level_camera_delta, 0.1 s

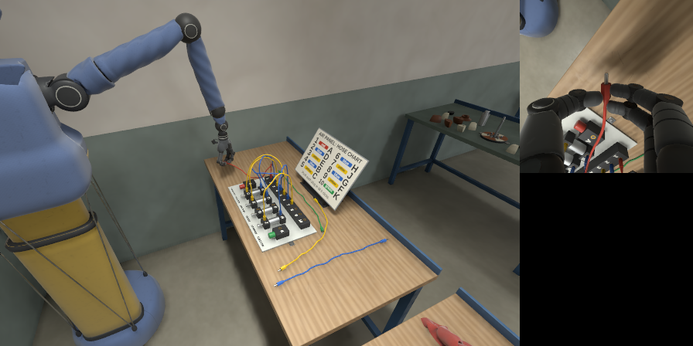R -235 885 1397, 1 100 0, 47 0 88, 7, tips 0 -17 158, 15 14 160, -15 11 161. Base. Camera 1847, -1 57 82, 100 2 0

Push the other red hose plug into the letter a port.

R452526491499477501493t500504498i500496498m500496498 B500500500
